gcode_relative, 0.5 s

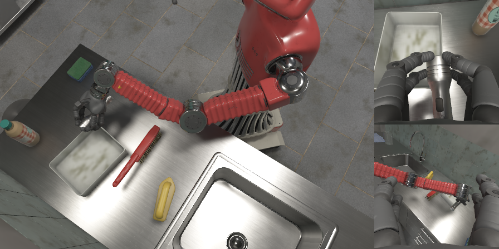R 447 -66 1352, 18 95 -25, 94 -9 33, 126, tips 18 -74 147, 18 74 147, -18 74 147, -18 -74 147. L 784 186 1037, 58 40 -71, 58 -82 0, 11, tips 19 16 143, 18 -11 144, -18 -21 146, -18 29 147. Camera 487 615 2107, -7 -31 -95, -98 21 0

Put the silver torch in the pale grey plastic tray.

T2 G91 G1 X52.3 Y96.3 Z-16.2 A-0.3 B0.4 C-7.2 S0.0
T2 M100 (thumb) -0.1 0.9 1.1
T2 M100 (index) 1.0 0.3 0.0
T2 M100 (middle) 1.0 -0.6 0.7
T2 M100 (ring) 1.0 -0.7 -1.0
